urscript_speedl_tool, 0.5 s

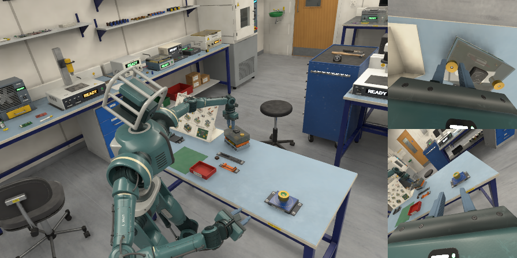R 99 870 785, 64 31 71, 63 32 -71, 36. L 152 988 1705, 0 100 0, 63 1 -78, 30. Base. Camera 1883, -6 50 87, 99 12 0

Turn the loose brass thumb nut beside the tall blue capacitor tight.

speedl(in_tool([0.000, 0.000, 0.000, 0.00, 0.00, 0.00]), a=5) # right
rq_move(171) # right
speedl(in_tool([-0.001, -0.001, 0.000, 0.00, 0.00, -0.24]), a=5) # left
rq_move(166) # left
set_base([0.000, 0.000, 0.000])
